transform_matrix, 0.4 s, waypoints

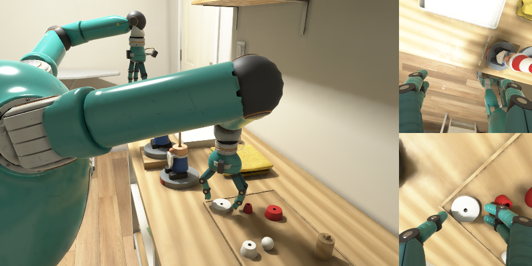R 468 -166 40, -1 1 -100, 63 -78 -2, 65, tips 0 -41 145, 12 41 146, -12 41 146. L 432 376 262, 0 0 -100, 0 -100 0, 126, tips 0 75 145, 12 -74 147, -12 -74 147. Base. Camera 43 -727 499, 49 80 -35, 86 -51 3
right matrix: 0.781 0.625 -0.007 0.468 0.625 -0.780 0.014 -0.166 0.004 -0.015 -1.000 0.040; gripper: 0.065; thumb: 0.000 -0.041 0.145; index: 0.012 0.041 0.146; middle: -0.012 0.041 0.146
left matrix: 1.000 0.002 0.004 0.432 0.002 -1.000 0.000 0.376 0.004 0.000 -1.000 0.262; gripper: 0.126; thumb: 0.000 0.075 0.145; index: 0.012 -0.074 0.147; middle: -0.012 -0.074 0.147
base: 0.000 0.000 0.000

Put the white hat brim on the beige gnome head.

right matrix: 0.782 0.624 -0.005 0.468 0.624 -0.781 0.015 -0.166 0.005 -0.015 -1.000 0.023; gripper: 0.048; thumb: 0.000 -0.034 0.145; index: 0.012 0.032 0.146; middle: -0.012 0.032 0.147
left matrix: 1.000 0.002 0.001 0.432 0.002 -1.000 -0.002 0.375 0.001 0.002 -1.000 0.262
